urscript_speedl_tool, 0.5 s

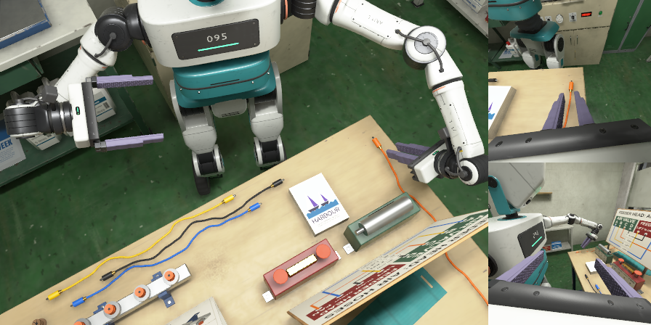R -253 770 494, 93 28 25, 21 18 -96, 128. L 352 1071 520, -41 72 56, 81 0 59, 24. Base. Camera 1136, -6 91 42, 100 7 0

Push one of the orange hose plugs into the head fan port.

speedl(in_tool([0.000, 0.000, 0.000, 0.00, 0.00, 0.00]), a=5) # right
rq_move(0) # right
speedl(in_tool([0.021, 0.007, 0.091, -0.26, 0.03, 0.25]), a=5) # left
rq_move(206) # left
set_base([0.000, 0.000, 0.000])
